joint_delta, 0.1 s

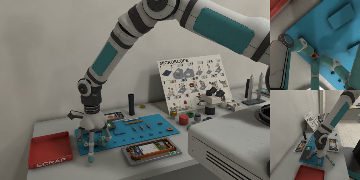R joints -31 55 83 -2 41 130, 597 313 16, 3 -1 -100, -14 -99 0, 20, tips 0 -18 133, 112 -36 129, 11 15 133, -11 15 133, -112 -37 129. Torso joints 663. Base. Camera -198 530 501, 85 -43 -31, -46 -88 -4

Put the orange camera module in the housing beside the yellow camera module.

R499500501500499501501t500500500i500501501m500500500r500500500l500500500 B500500500
